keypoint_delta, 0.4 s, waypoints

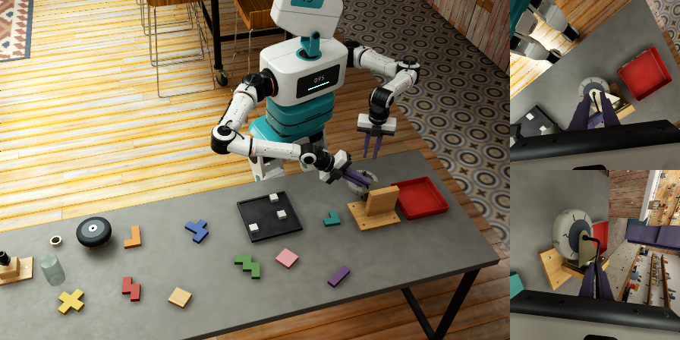R 408 1347 1303, 86 52 -4, 52 -86 -2, 5. L 425 1284 1388, 0 100 0, 98 0 -21, 24. Base. Camera 2342, 0 70 71, 100 0 0

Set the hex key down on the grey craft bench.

R499492501503496499498504499 L500500500 B500500500
